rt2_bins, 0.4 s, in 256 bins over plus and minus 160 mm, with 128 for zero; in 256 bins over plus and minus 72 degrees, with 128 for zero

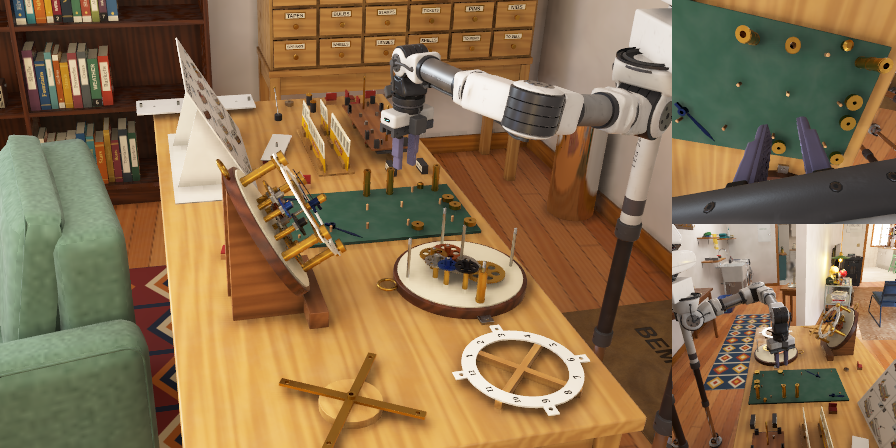R 677 -154 125, 0 1 -100, -89 -47 -1, 29. Base. Camera 1077 1433 848, -14 -87 -48, -99 15 2

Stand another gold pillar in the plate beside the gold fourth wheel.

0 136 75 115 128 128 129 189 128 128 128
